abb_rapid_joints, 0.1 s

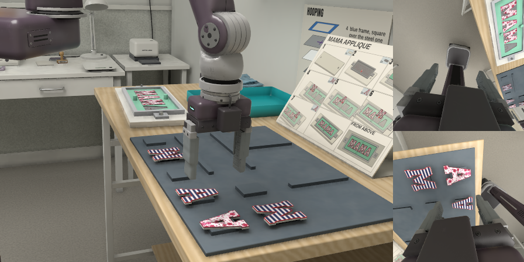R joints 114 62 2 85 1 31 25, -123 -613 95, 1 2 -100, -66 75 0, 82. L joints -27 4 18 112 0 46 27, 346 41 329, 0 0 -100, 0 -100 0, 94. Torso joints 841. Base. Camera -786 -782 386, 91 28 -32, 31 -95 3
T_ROB_R: MoveAbsJ [113.5,62.0,2.4,85.3,0.6,31.3,24.5], vmax, fine, tool0;
T_ROB_R: g_MoveTo 81.8;
T_ROB_L: MoveAbsJ [-27.0,4.2,18.3,111.8,0.1,45.8,26.9], vmax, fine, tool0;
T_ROB_L: g_MoveTo 94.0;
Set_torso [840.9];
Set_base [0.0,0.0,0.0];

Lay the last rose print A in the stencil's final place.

T_ROB_R: MoveAbsJ [116.3,69.6,-0.5,74.3,0.2,36.9,24.8], vmax, fine, tool0;
T_ROB_L: MoveAbsJ [-27.0,4.2,18.3,111.8,0.0,45.8,27.0], vmax, fine, tool0;
